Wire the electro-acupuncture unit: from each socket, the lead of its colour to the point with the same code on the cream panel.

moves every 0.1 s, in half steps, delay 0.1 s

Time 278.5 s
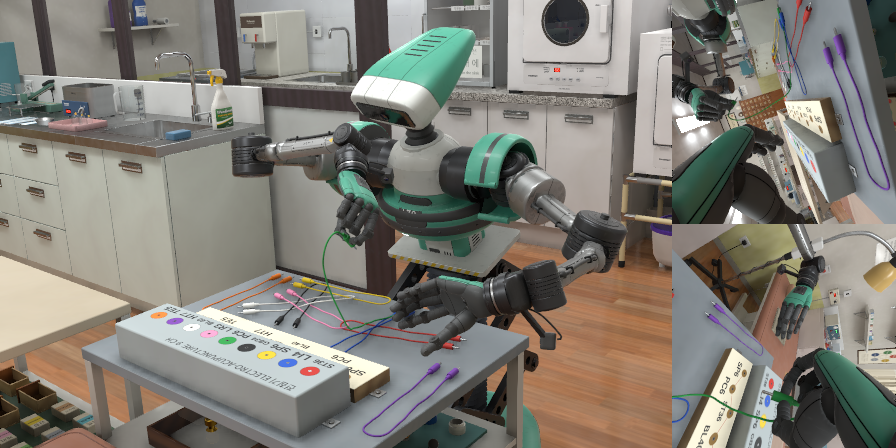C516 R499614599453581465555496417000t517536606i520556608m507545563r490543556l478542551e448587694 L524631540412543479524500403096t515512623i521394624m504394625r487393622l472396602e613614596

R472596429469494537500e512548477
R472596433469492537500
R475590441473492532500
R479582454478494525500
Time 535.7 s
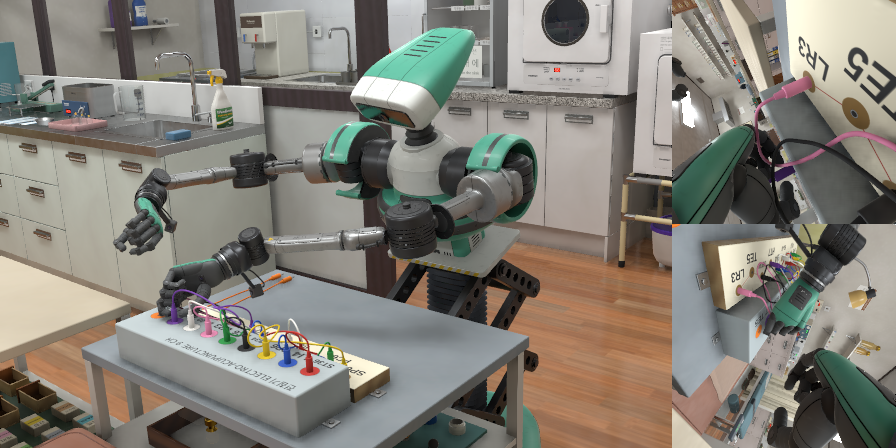C516 R382624644440543432575500434012t517527607i518566607m506543574r490540566l478539559e437607760 L412645607468537413592492463009t517470606i518436608m506457574r490460565l479461559e531611620

L505486513
L511474524503500499500
L516462538508500497500
L526454555520502494500
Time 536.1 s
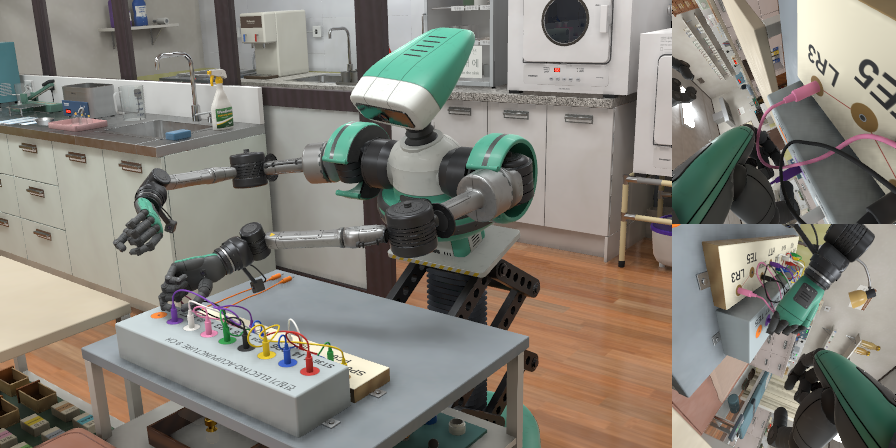C516 R382624644440543432575500434012t517527607i518566607m506543574r490540566l478539559e437607760 L413642610468537413592492462009t517470606i518436608m506457574r490460566l479461559e531610619

L533450569532504488500
L540454583540506483500e509458484
L545464592546506480500e507454488
L549476598547506481500e506472492
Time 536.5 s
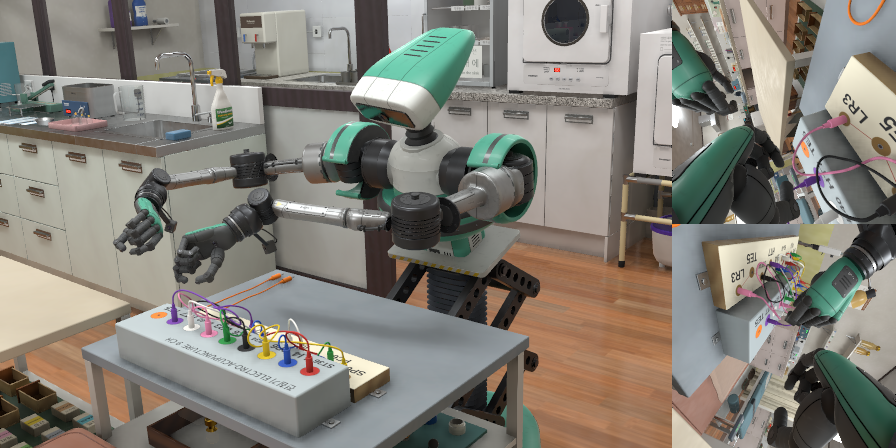C516 R382624644440543432575500434012t517527607i518566607m506543574r490540566l478539559e437608760 L420633624469557424590493458009t517470606i518436608m506457574r490460566l479461559e533604616

L549484602548506479500e501492498
L551492603544506478500
L552498606542506479500e496498505
L552502606542506479500e499482502
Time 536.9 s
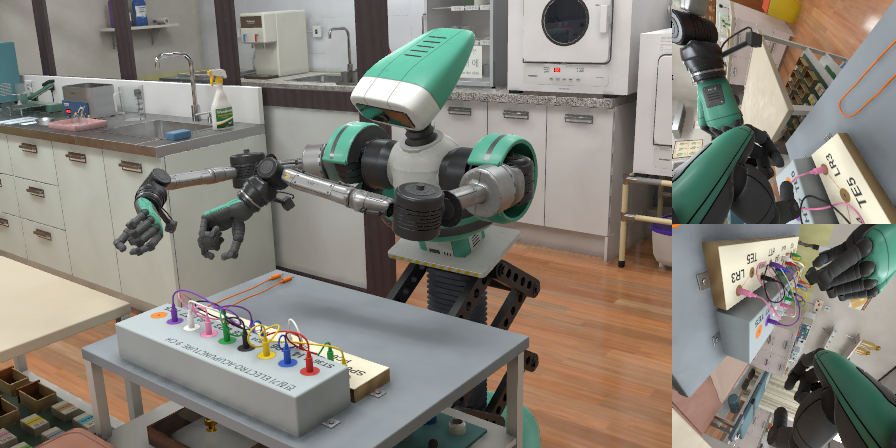C516 R382624644440543432575500434012t517527607i518566607m506543574r490540566l478539559e437608760 L431630646476582448587495451009t517470606i518436608m506457574r490460566l479461559e534601615

L552506606542506479500e499472502
L552514606541506476500e498466504
L551520603541506476500e498460504
L548528601543508475500e497464507
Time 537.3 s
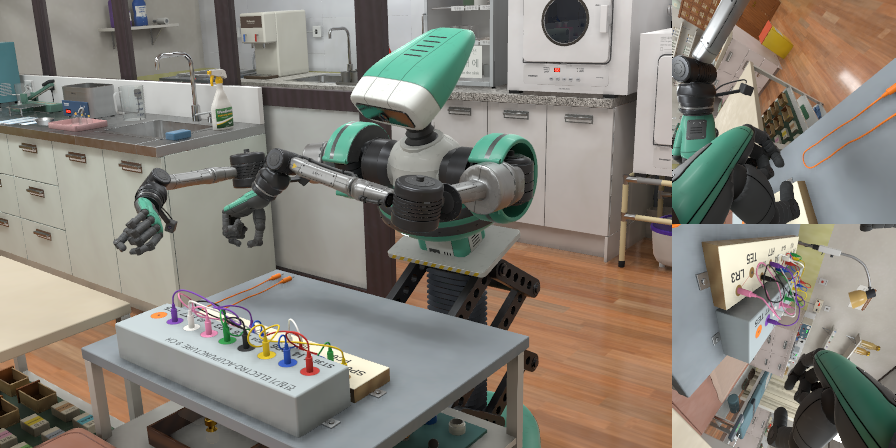C516 R382623644440543432575500434012t517527607i518566607m506543574r490540566l478539559e437607760 L443632670488596475584496446009t517470606i518436608m506457574r490460566l479461559e534596615

L547534597544508473500e495498507
L543542591545508472500e490540509
L540554583543508471500
L530560566543508471500
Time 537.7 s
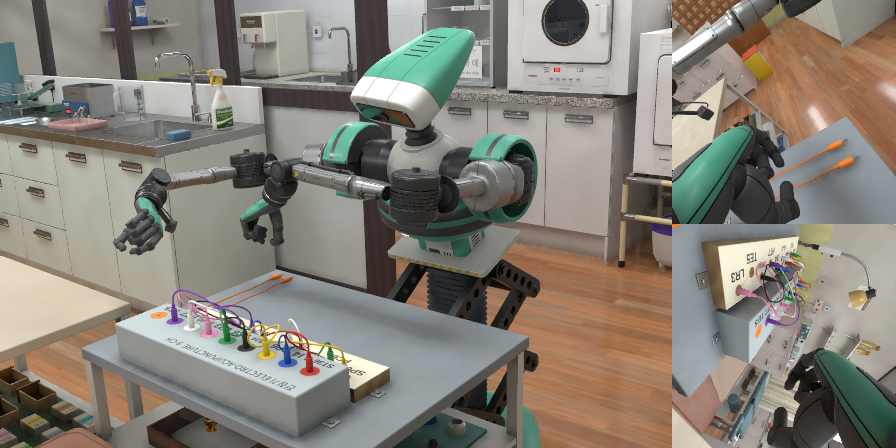C516 R382623644440543432575500434012t517527607i518566607m506543574r490540566l478539559e437607760 L454639692507600506580498440009t517470606i518436608m506457574r490460566l479461559e532595617

L523566552543510471500
L515566535537508475500
L510562522528506480500
L506546511517504486500
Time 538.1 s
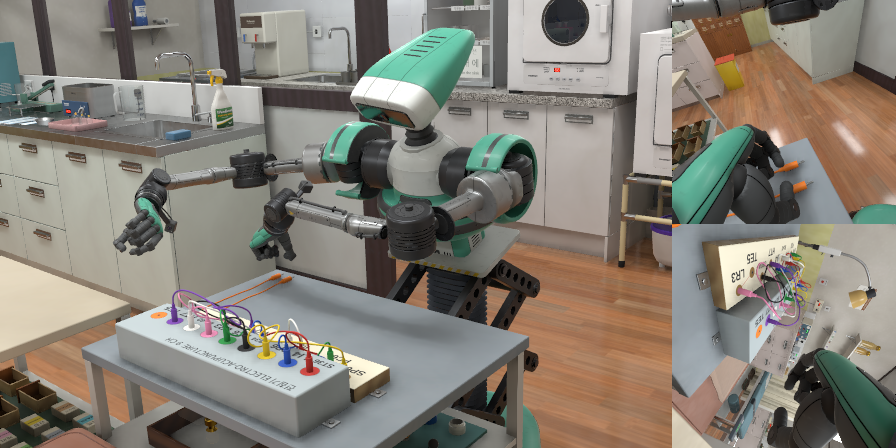C516 R382624644440543432575500434012t517527607i518566607m506543574r490540566l478539559e437608760 L461652704529590534576500435009t517470606i518436608m506457574r490460566l479461559e531614620

L503528503508502492500
L500512500
hold
hold
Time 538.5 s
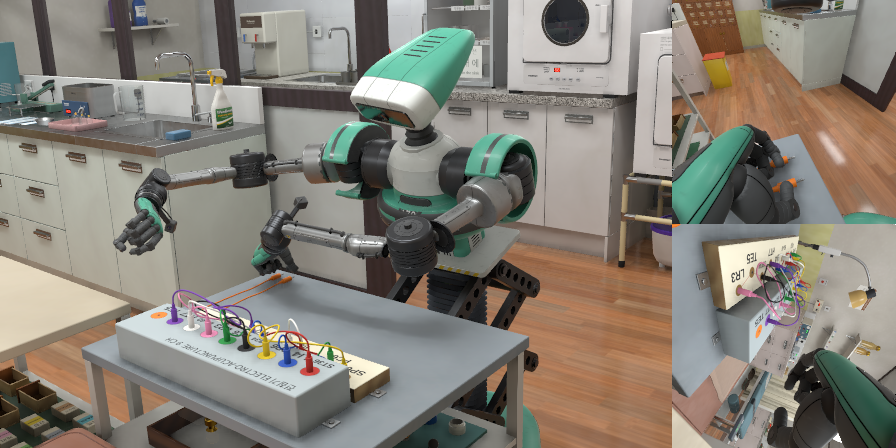C516 R382623644440543432575500434012t517527607i518566607m506543574r490540566l478539559e437607760 L461659706536584540574501433009t517470606i518436608m506457574r490460566l479461559e532621623

hold
L500508500e501496498
L503518499
L503528497500498500500
L502532496
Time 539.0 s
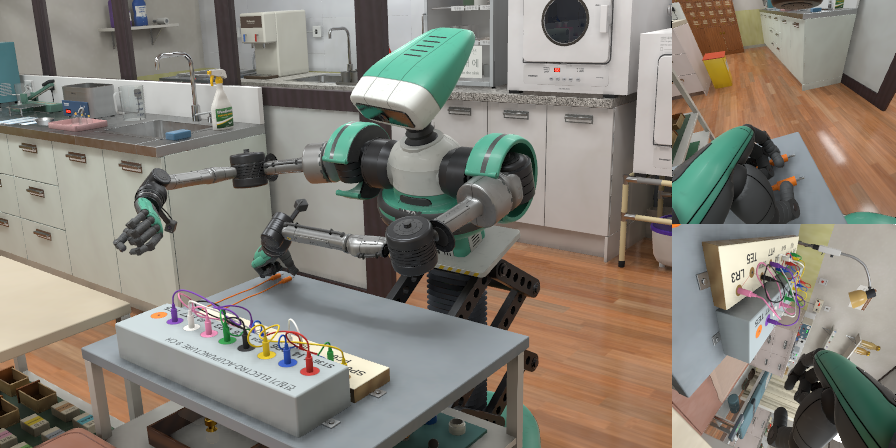C516 R382624644440543432575500434012t517527607i518566607m506543574r490540566l478539559e437607761 L462661706535585540574501433009t517470606i518436608m506457574r490460566l479461559e532621623

L501528498
L500522500
L502516501
L500510500
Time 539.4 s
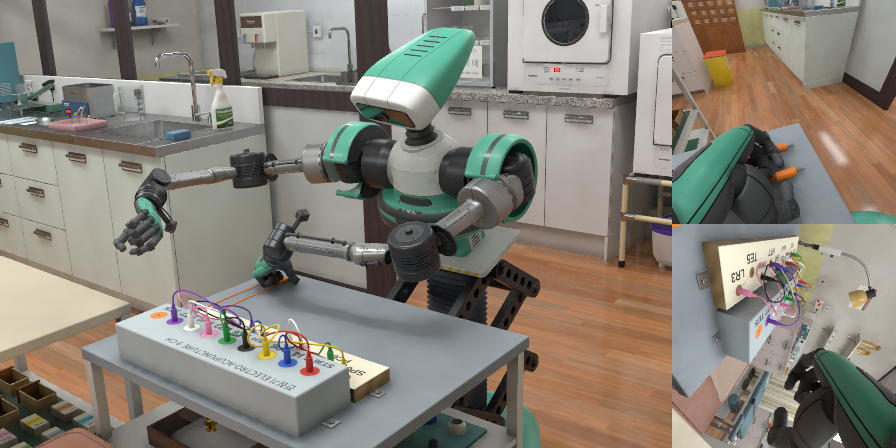C516 R382624644440543432575500434012t517527607i518566607m506543574r490540566l478539559e437607760 L462667705535584541575501434008t517470606i518436608m506457574r490460566l479461559e533624623

hold
hold
Lt499499501m500499500
hold
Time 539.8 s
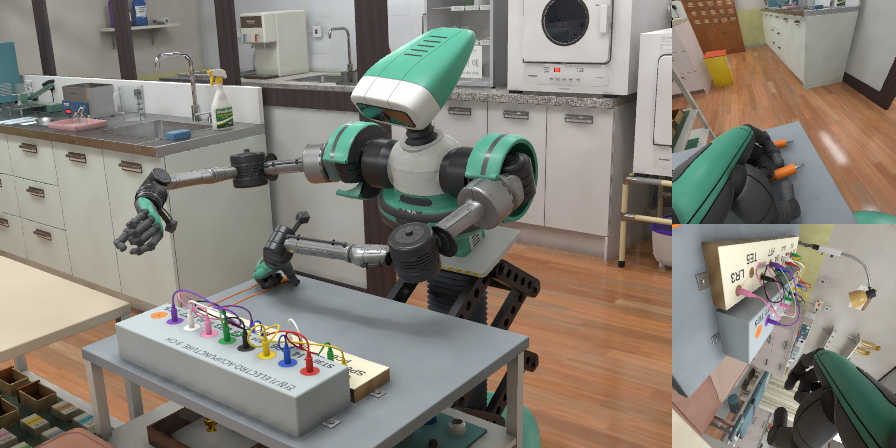C516 R382623644440543432575500434012t517527607i518566607m506543574r490540566l478539559e437607760 L462668705535584541575501434008t518470606i518437607m506457574r490460566l479461559e533624623

Lt499498501i500502501
Lt499495500i500504500
Li500505500
Li500505500
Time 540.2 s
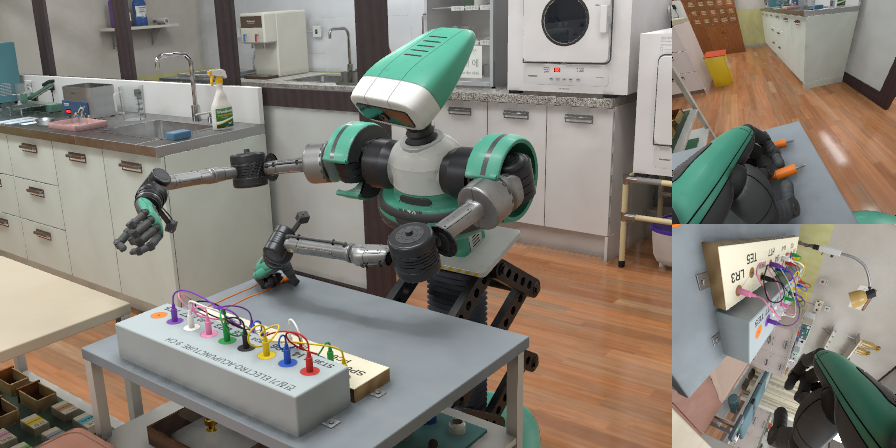C516 R382624644440543432575500434012t517527607i518566607m506543574r490540566l478539559e437607760 L462668705535584541575501434006t518468606i518438608m506456574r490460566l479461559e533624623

Li500504500
Lt499500500i500499500
Lt500498498i501504498m500500499r500500499l500500499
Lt500492496i502509496m500500497r500500497l500500497
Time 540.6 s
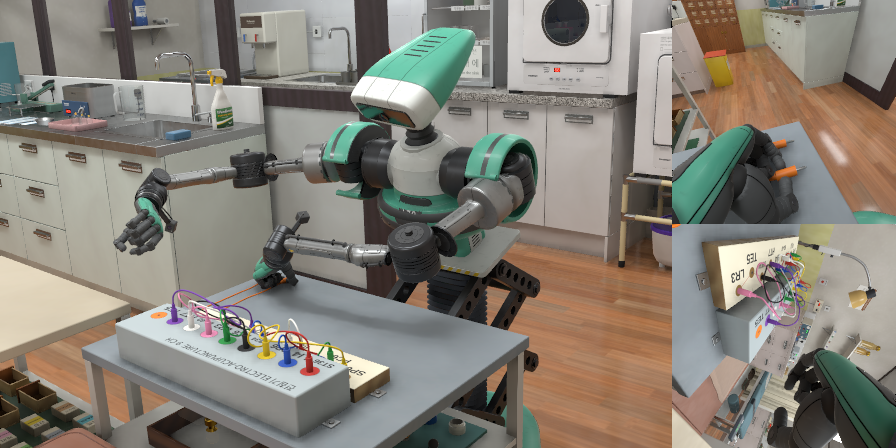C516 R382623644440543432575500434012t517527607i518566607m506543574r490540566l478539559e437607760 L461668706535585541575501434002t518465606i518441607m506456574r490460566l479461559e533624623

Lt501488494i503513494l501500497
Lt501488494i502512494m500500497r500500497
Lt501487494m500500497r500500497l501499498
Li495510495m500500497r500500497l501500498
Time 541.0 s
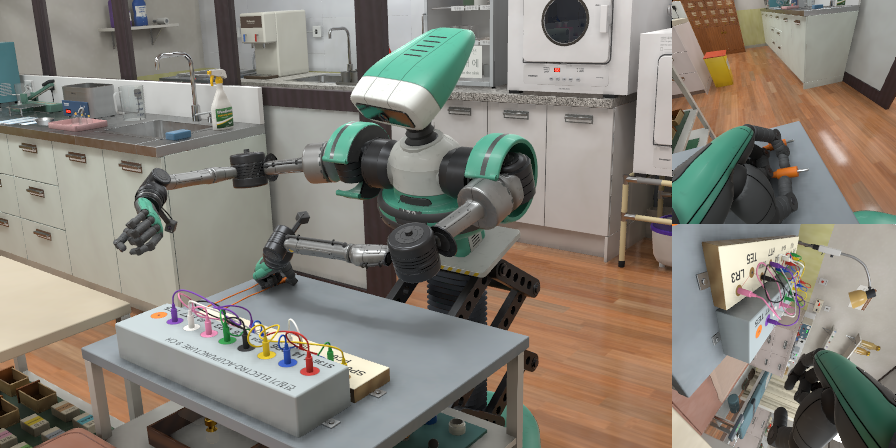C516 R382623644440543432575500434012t517527607i518566607m506543574r490540566l478539559e437607760 L462668706535585541575501434000t518464605i527445606m506456570r490460563l479461556e533624623

L501502498m500500497r500500497l500500498
L501492498m500500497r500500497l500500498
L501480498
L500466500i494508496m500500497r500499497l500499498
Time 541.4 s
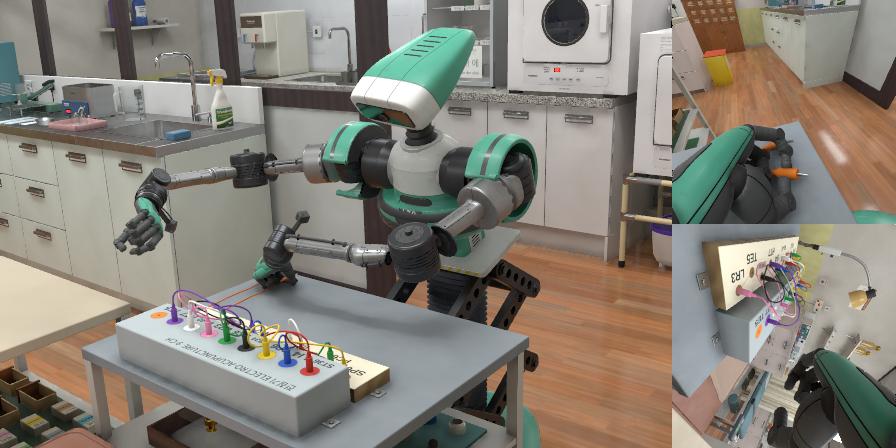C516 R382624644440543432575500434012t517527607i518566607m506543574r490540566l478539559e437608760 L462667705535585540575501434000t516464606i527446607m506456567r490460560l479461554e533624623

L502462501t503493497i494505498m500500497l500499498
L502468501t503494497i495505498
L500476500t502494497m500499498r499499499l500499499e496482494
L500486500i500507496e497486497
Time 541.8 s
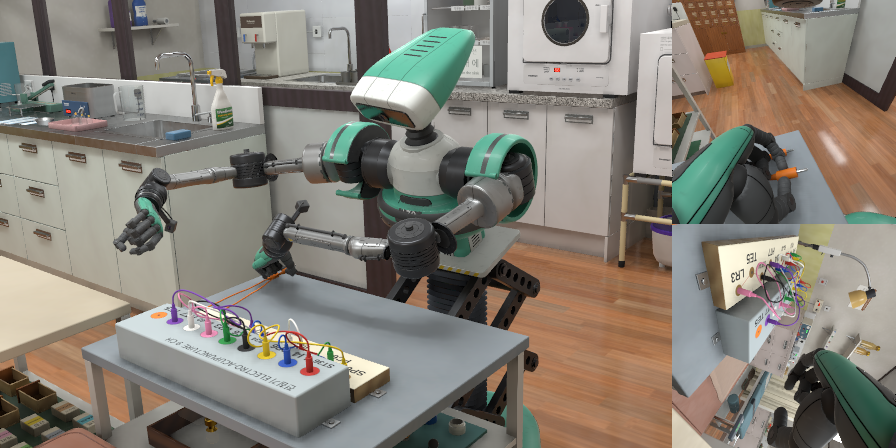C516 R382623644440542432575500434012t517527607i518566607m506543574r490540566l478539559e437607760 L462660705535585540575501434000t517465606i520444608m506456564r490459557l479459552e532621622

Lr500499499l500499499
hold
hold
L498486495495498507500
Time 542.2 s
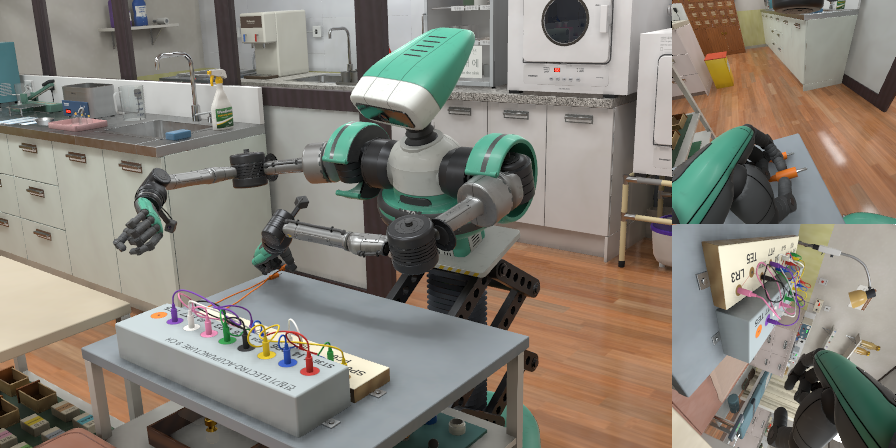C516 R382623644440543432575500434012t517527607i518566607m506543574r490540566l478539559e437607760 L462659705535585540575501434001t517465606i519444608m506455562r490458556l478458551e532620622

L497470488488498512500
L493446475479496519500
L489430465469496526500
L485424450462496532500t500492496r499499500
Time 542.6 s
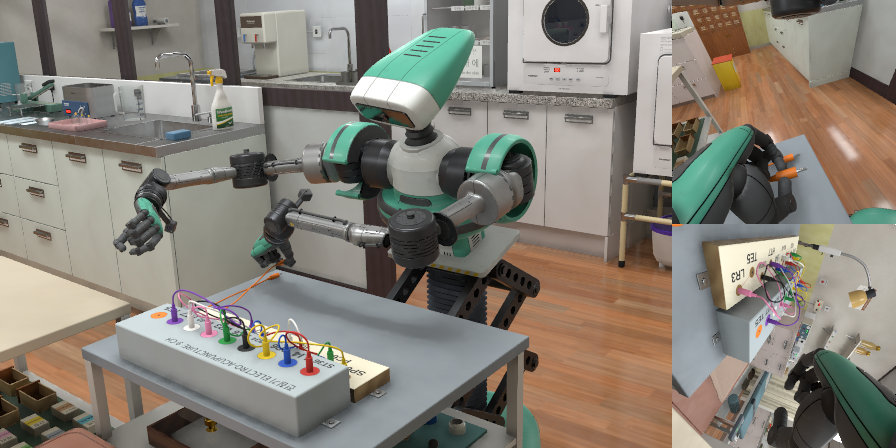C516 R382624644440543432575500434012t517527607i518566607m506543574r490540566l478539559e437608760 L461653702527590533576501435001t517465606i519444608m506455562r490458556l478458551e532614619

L482430440462494533500t501491495i502509495e516414472
L478438430462494533500t501489494i502510494e522420475
L477448422460494533500t502488494i502511493
L475458417460494533500t502487493i501512493
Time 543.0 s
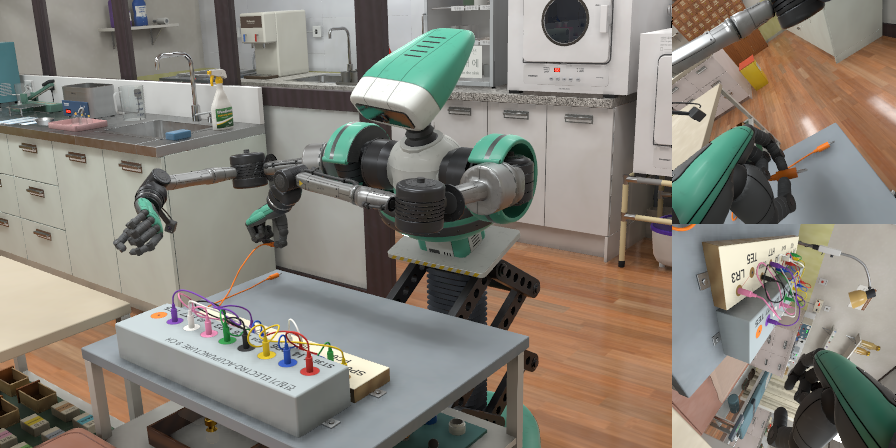C516 R382624644440543432575500434012t517527607i518566607m506543574r490540566l478539559e437608760 L456639689502600507578503438000t516465606i521444608m506455562r490457556l478458551e536596613

L473468412460494533500t502491496i499508496r500499499
L470478408460494533500t502492497i500507497
L468486408460494531500t501493497i501506497e529468484
L467496410460494531500t501492496i501507496
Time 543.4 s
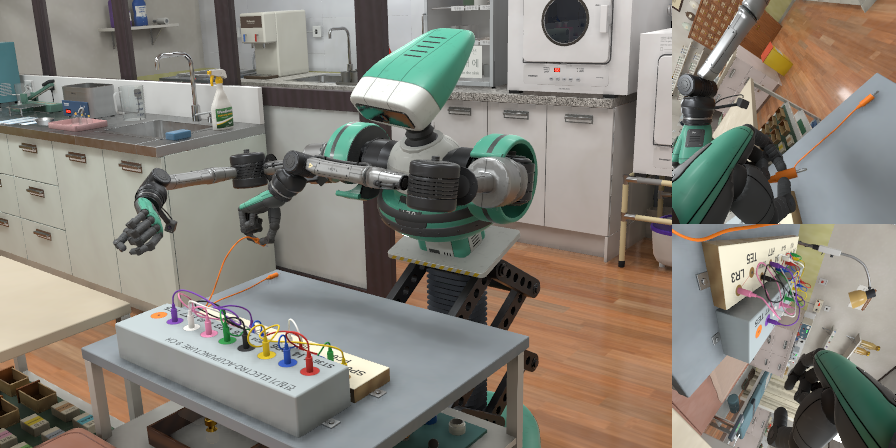C516 R382623644440543432575500434012t517527607i518566607m506543574r490540566l478539559e437608760 L449631669478595477580504441000t516465607i519444608m506455562r490457556l478458550e542586609

L469504410459494530500t501493496
L468514414458492532500t502491495i502508495
L466522418458492532500t501492496i501507496
L467532425457492529500t502491495i502508495
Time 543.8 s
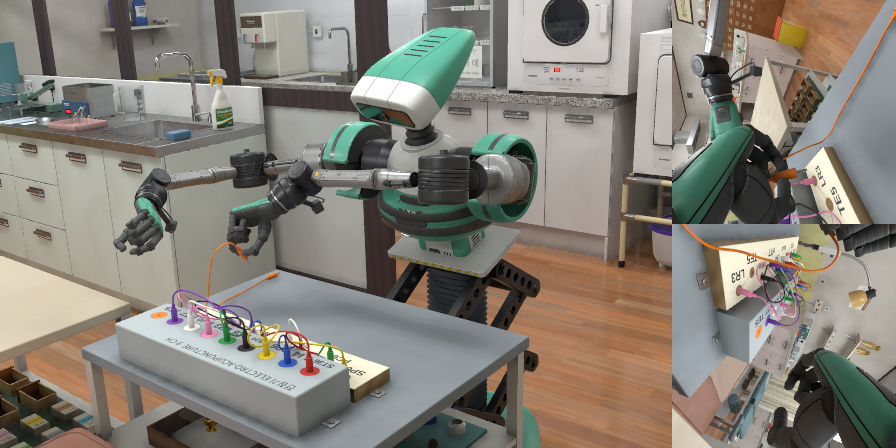C516 R382624644440543432575500434012t517527607i518566607m506543574r490540566l478539559e437607760 L441631648460577450582505443000t516465606i519444608m506455562r490456556l478458550e546584606

L469540430457492529500t502489495i502509495e492538499
L471550442465494526500t502488494i502511494e488546502
L473556451472496520500t502487493i502512493
L478552466481498514500t502485491
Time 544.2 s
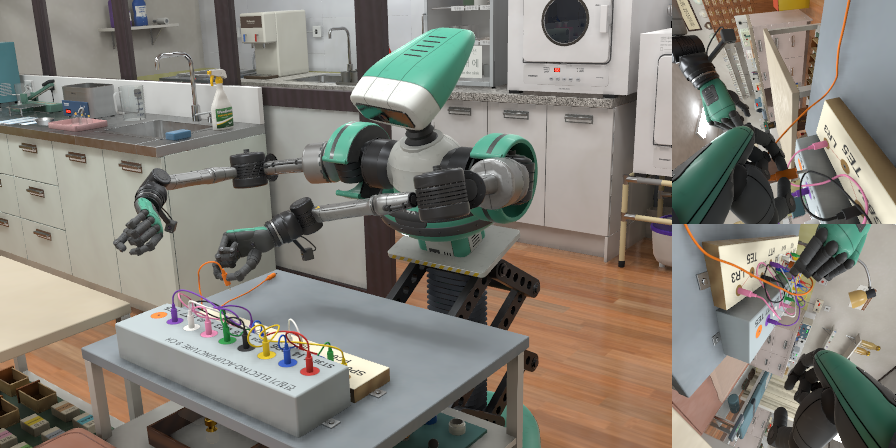C516 R382624644440543432575500434012t517527607i518566607m506543574r490540566l478539559e437608760 L433639632450549429584507446000t516465606i521444608m506455562r490456556l478458550e544592606

L485542478491498507500t503485492i501513492
L491526490t502487493i502511493
L497514497t502492496i502508496
L500506500t502493497i499505497
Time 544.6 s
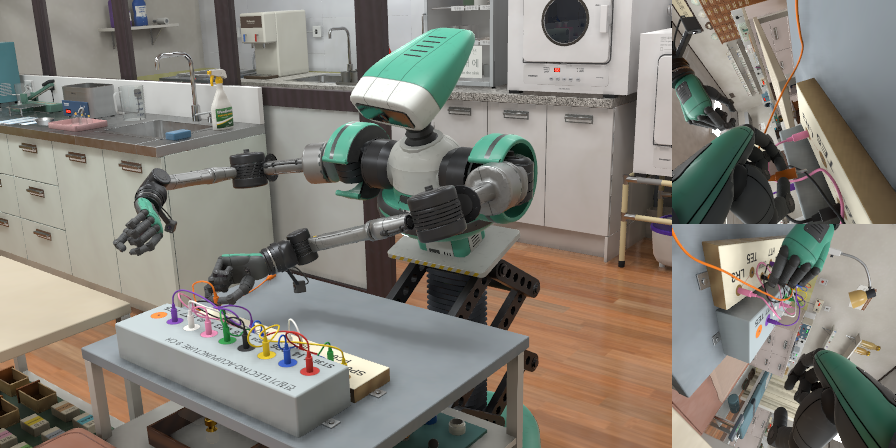C516 R382624644440543432575500434012t517527607i518566607m506543574r490540566l478539559e437608760 L429648627449540424584507447000t515464606i521445608m506455562r490456556l478458550e542600607

hold
hold
Li500506497
hold
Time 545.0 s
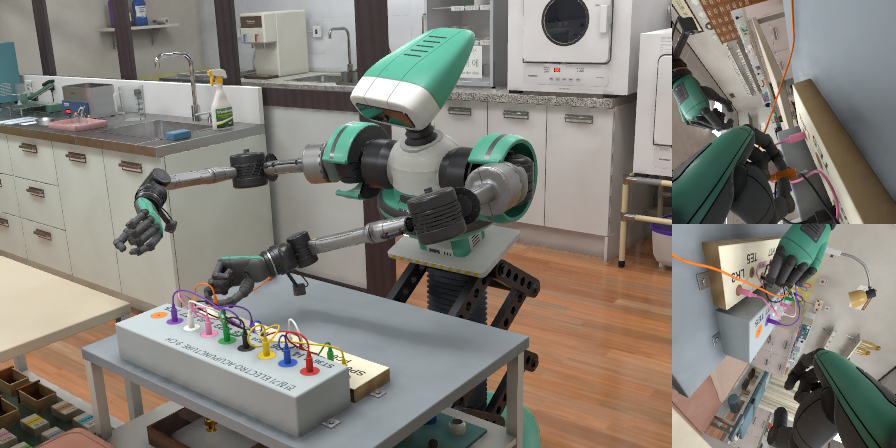C516 R382624644440543432575500434012t517527607i518566607m506543574r490540566l478539559e437608760 L429649627449540424584507447000t515465607i519444608m506455562r490456556l478458550e542601607

L499500502
L499504502500500504500
L500508504501500507500
L500514504502500510500
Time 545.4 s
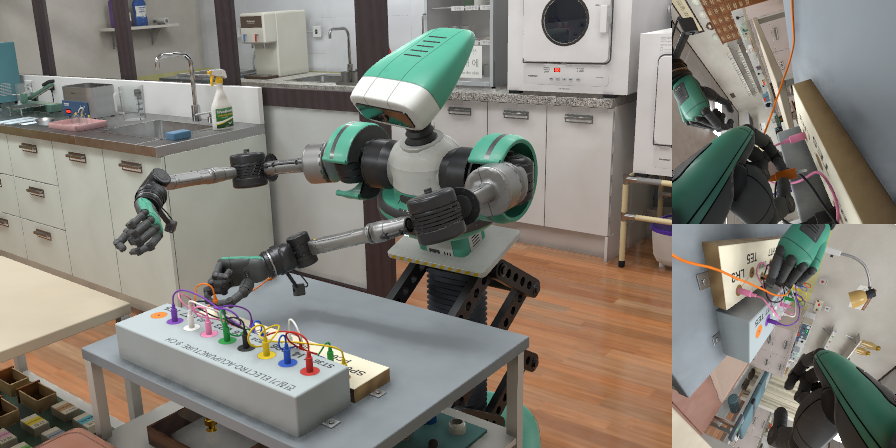C516 R382624644440543432575500434012t517527607i518566607m506543574r490540566l478539559e437607760 L429649627448539424584508447000t515465607i519444608m506455562r490456556l478458550e542602607

L498514506502500510500
L498514504
L501512503
L503512499499500502500
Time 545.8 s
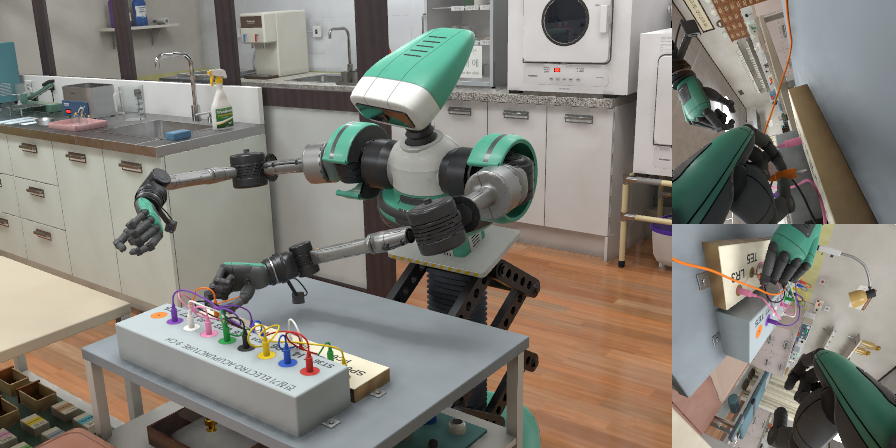C516 R382624644440543432575500434012t517527607i518566607m506543574r490540566l478539559e437608760 L429652628446538425584514447000t515465607i519444608m506455562r490456556l478458550e542607607

L503508499
L503506499e500496500
L503504499
hold
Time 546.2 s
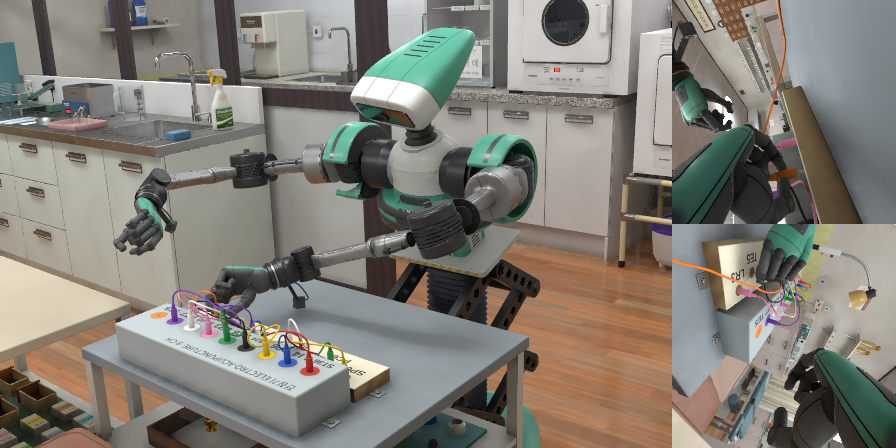C516 R382623644440543432575500434012t517527607i518566607m506543574r490540566l478539559e437607760 L429654628446537425583515447000t515465606i519444608m506455562r490456556l478458550e542608607

Lt502492496i502508496
Lt502490495i502509495
Lt502489494i502511494
L501504498t503483490i503515490m500500501r500501501l500500501
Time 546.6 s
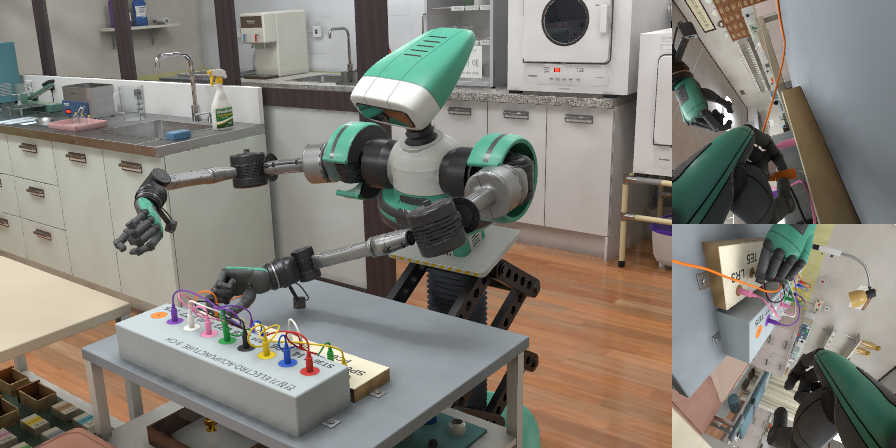C516 R382624644440543432575500434012t517527607i518566607m506543574r490540566l478539559e437607760 L429654628446537425583515447000t515465606i519444608m506455562r490456556l478458550e542607607

L503508497t504478485i504520485
L503514497i505521485
L503520497r500500499
L503526497
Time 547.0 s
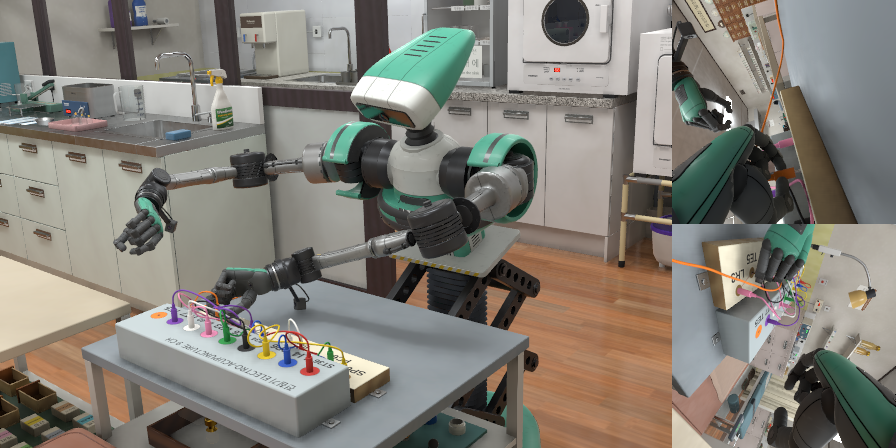C516 R382623644440542432575500434012t517527607i518566607m506543574r490540566l478539559e437607760 L429655627446537425583515447000t514463606i519444608m506455563r490457557l478458551e542608607

L504526495m500500499
L506530496
L506530496
Lt509480488
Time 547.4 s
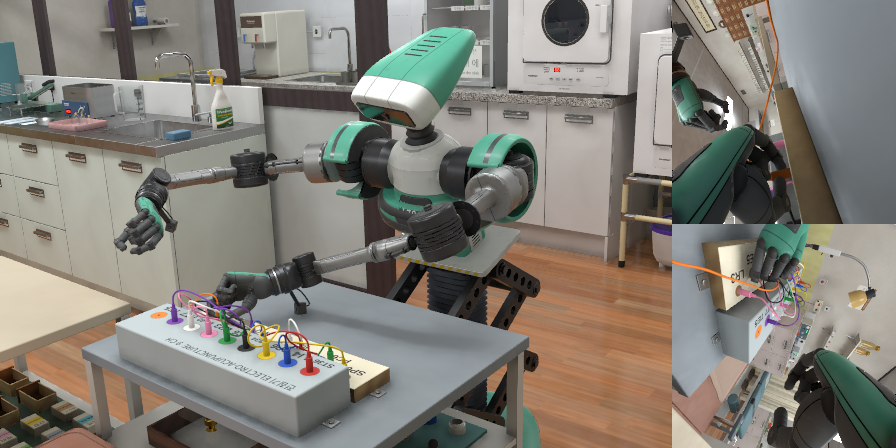C516 R382623644440542432575500434012t517527607i518566607m506543574r490540566l478539559e437607761 L429657627445536425583515447000t511462605i518443608m506455563r490457556l478458551e543610607

hold
L504516495
L503506497
L501500498
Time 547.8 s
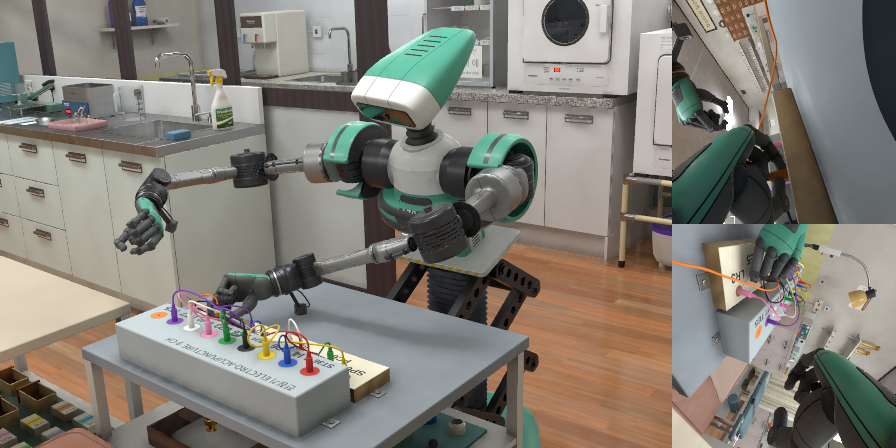C516 R382624644440543432575500434012t517527607i518566607m506543574r490540566l478539559e437608760 L430658627445537425583515447000t511462605i518443608m506455562r490457556l478458551e543610607

L503500499
hold
hold
hold
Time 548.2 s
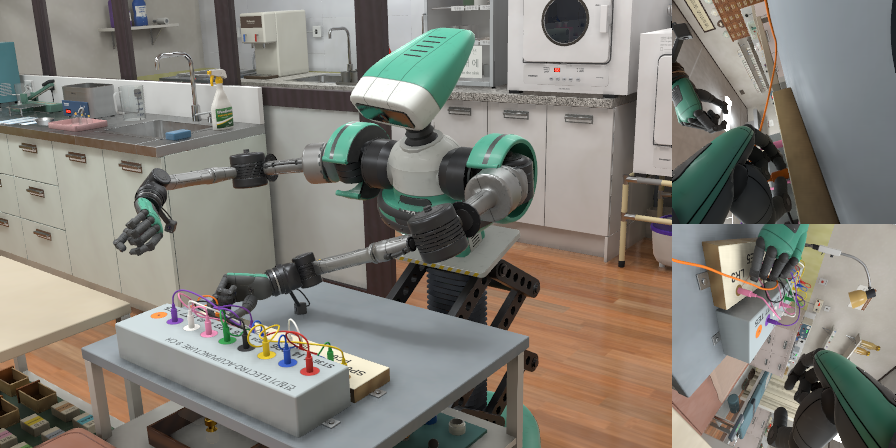C516 R382624644440543432575500434012t517527607i518566607m506543574r490540566l478539559e437608760 L430657627446537425584515447000t513463605i518443608m506455562r490457556l478458551e543610607

R492500508 Lt504489494i503512493
R481500518 Lt499500500i500501500
R468500530 L503500499t500501500i500499500
R461498535 L503498499t500502500i500499500
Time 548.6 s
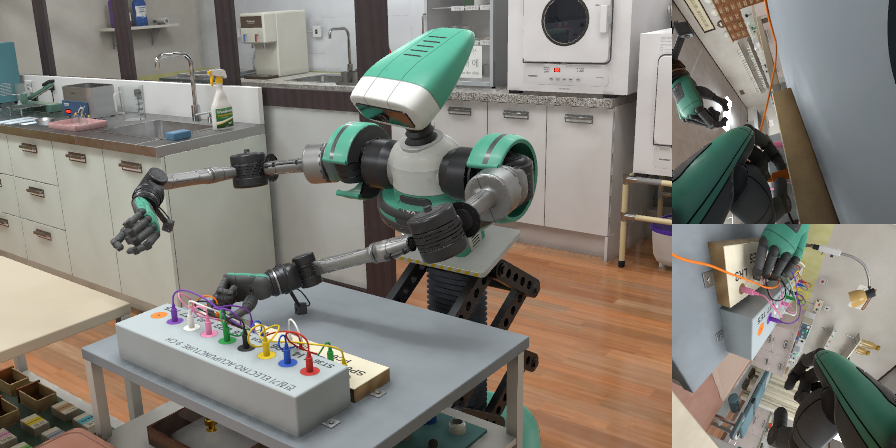C516 R379624646440543432575500434012t517527607i518566607m506543574r490540566l478539559e437608761 L430657627446537425583515447000t512464606i518442609m506455562r490457556l478458551e543610607

R465500531 L505494504t501502500i500499499
R475500522 L509484510t501503500i500499499
R488498512 L513464521503502499500t502505501i499495499m500501504r500500503l501502502e502472494
L517446531507502494500t503504501i499494499m500501506r500501504l500501503e501458494
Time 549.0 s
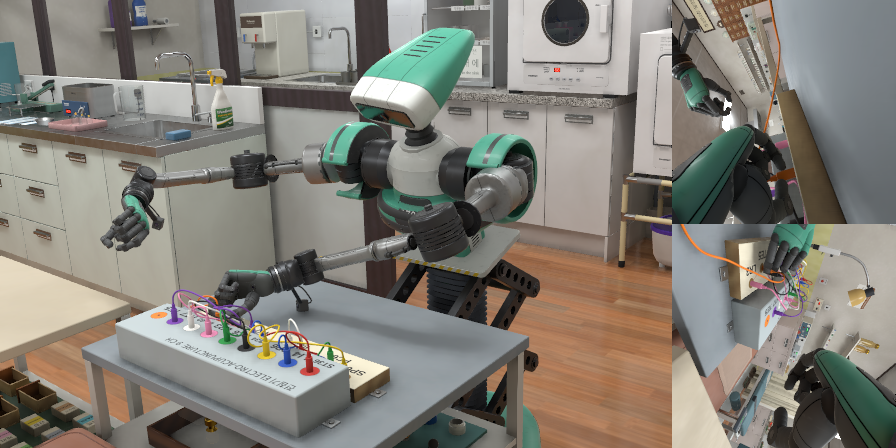C516 R372624652440543432575500434012t517527607i518566607m506543574r490540566l478539559e437608761 L431655629446537425584514447004t513466605i518440608m506455562r490457556l478458551e543609607

L517430547516502487500t504502501i500497500m500499507r500502507l501502505e500446496
L518422560526502481500t503501500m500500506l500500504e498438499
L518426573535504474500i500501500m500500505r500500504e496436505
L522442584541504470500m500501504r500500502l500500502e491448511
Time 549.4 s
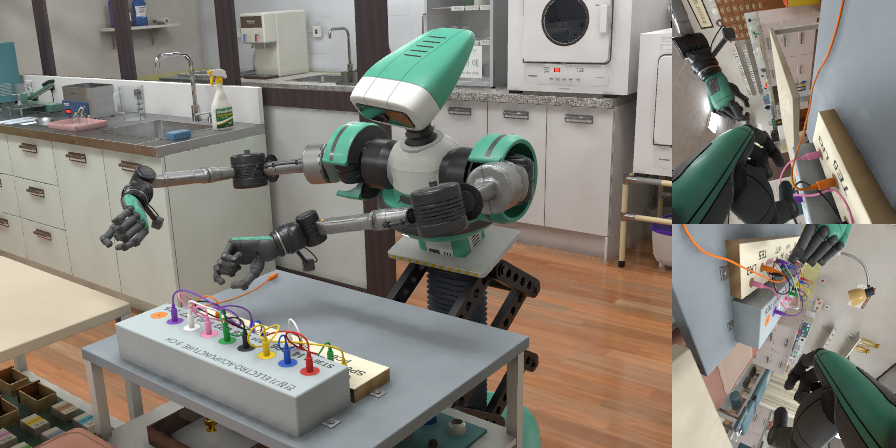C516 R372623653440543432575500434012t517527607i518566607m506543574r490540566l478539559e437608761 L435641640449553432584513447009t517469606i518436608m506456571r490459563l478460556e543598606

L522456595545504467500m500500502r500500502e486462518
L523468602547504468500m500500502e480476522
L524480606547504468500r500500502l501500501e474490526
L523490608545504467500e471504527
